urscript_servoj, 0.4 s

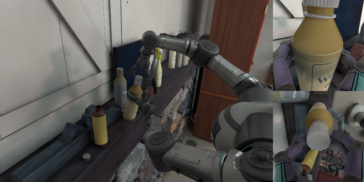R joints 120 26 71 58 -71 -87 -162, 462 -178 227, 26 1 -97, -95 -20 -26, 36, tips 0 -23 96, 8 24 97, -8 24 96. L joints 68 -11 94 55 -49 33 17, 480 -179 146, 79 -59 16, -57 -81 -15, 55, tips 0 31 96, 8 -35 97, -8 -35 97. Torso joints 747. Camera 119 489 509, 43 -80 -42, -88 -47 1
servoj([2.1003, 0.4548, 1.2374, 1.0207, -1.2448, -1.5138, -2.8266]) # right
rq_move(145) # right
set_thumb([0.000, -0.023, 0.096]) # right
set_index([0.008, 0.024, 0.097]) # right
set_middle([-0.008, 0.024, 0.096]) # right
servoj([1.1857, -0.1922, 1.6387, 0.9610, -0.8486, 0.5819, 0.2909]) # left
rq_move(85) # left
set_thumb([0.000, 0.031, 0.096]) # left
set_index([0.008, -0.035, 0.097]) # left
set_middle([-0.008, -0.035, 0.097]) # left
set_torso([0.747])

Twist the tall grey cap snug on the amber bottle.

servoj([2.0996, 0.4523, 1.2369, 1.0126, -1.2437, -1.5148, -2.8317]) # right
rq_move(178) # right
set_thumb([0.000, -0.017, 0.096]) # right
set_index([0.008, 0.018, 0.097]) # right
set_middle([-0.008, 0.018, 0.097]) # right
servoj([1.1853, -0.1927, 1.6384, 0.9597, -0.8505, 0.5815, 0.2922]) # left
rq_move(131) # left
set_thumb([0.000, -0.001, 0.085]) # left
set_index([0.008, -0.008, 0.094]) # left
set_middle([-0.008, -0.008, 0.094]) # left
